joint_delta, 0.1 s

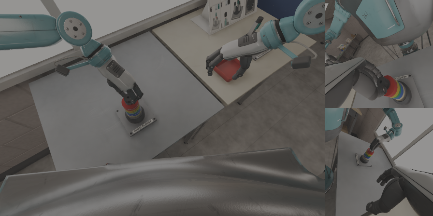R joints 83 73 -80 121 101 -56 -25, 405 -229 1005, 0 0 -100, 36 93 0, 62, tips 15 8 124, 22 85 125, 4 85 125. L joints 99 38 -107 105 124 -57 -70, 377 86 955, 0 0 -100, 54 84 0, 22, tips 14 -29 124, 22 -68 125, 4 -65 125. Torso joints 324. Base. Camera 125 -6 1358, 44 -4 -90, -9 -100 0

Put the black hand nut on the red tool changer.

R499500499501499501501501t500500500i500500500m500500500 L477402528390534302246485t504476492i499519494m501506498 B500500500
